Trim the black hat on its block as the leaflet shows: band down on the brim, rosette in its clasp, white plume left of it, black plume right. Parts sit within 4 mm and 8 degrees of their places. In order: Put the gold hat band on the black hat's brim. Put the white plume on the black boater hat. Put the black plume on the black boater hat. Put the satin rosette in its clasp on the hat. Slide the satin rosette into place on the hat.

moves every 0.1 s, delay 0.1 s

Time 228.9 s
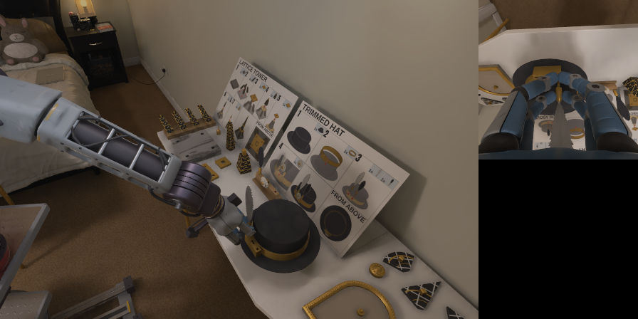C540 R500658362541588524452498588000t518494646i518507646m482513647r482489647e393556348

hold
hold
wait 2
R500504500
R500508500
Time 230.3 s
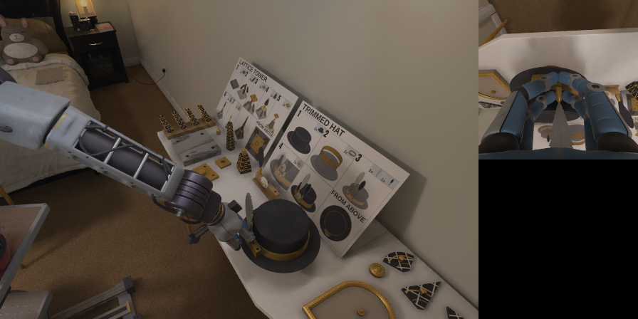C540 R500663362541588524452498588000t518494646i518507646m482513647r482489647e395558348

Rt500496500i500504499m500499498r500500498
Rt500490500i500510500m500504499r500494499
Rt500489501i500512501m500506500r500493500
Ri500509501m500506500r500493500
Rt500496500r500496500
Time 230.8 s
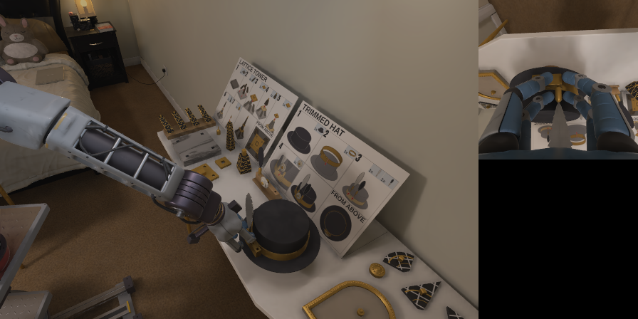C540 R500664362541588524452498588017t518483647i518516646m482517647r482483646e395558348

hold
hold
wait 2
R492496496t500498500i500502500m500502500r500498500
R485493493
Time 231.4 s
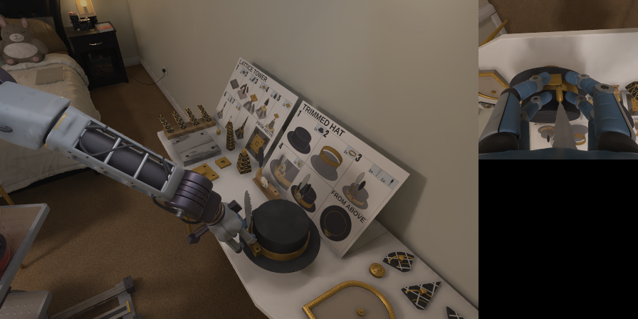C540 R500664362541588524452498588022t518481646i518519647m482519646r482481646e395558348

R478490495
R478492503500499500500
R481496522
R487504540499499500500
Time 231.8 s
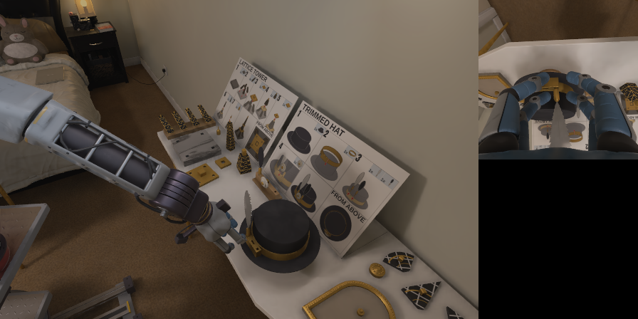C540 R492660360541588525452498588026t518479646i518521647m482521646r482479646e389552348

R491508553499498500500
R493509556
R496509558500498500500
R499510559
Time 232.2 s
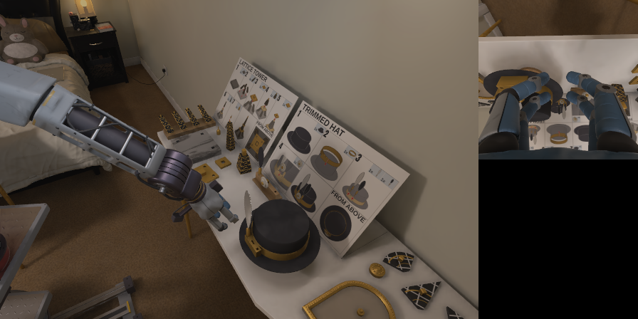C540 R488663379541588525450499587026t518479646i518521647m482521646r482479646e387551356

R503510558499498500500
R506509558499498499500
R509509558
R512509557500499499500
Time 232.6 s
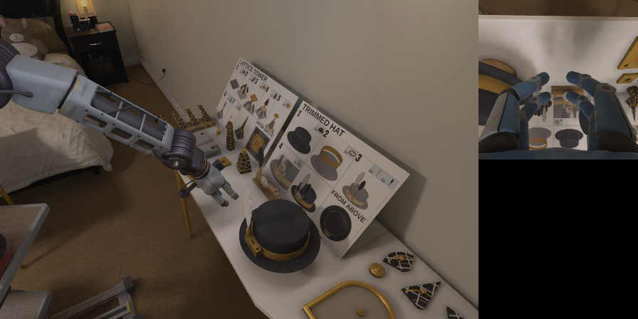C540 R488667403540588524448500585026t518479646i518521647m482521646r482479646e390555368

R516509554500498499500
R518510549
R520510539
R521511528
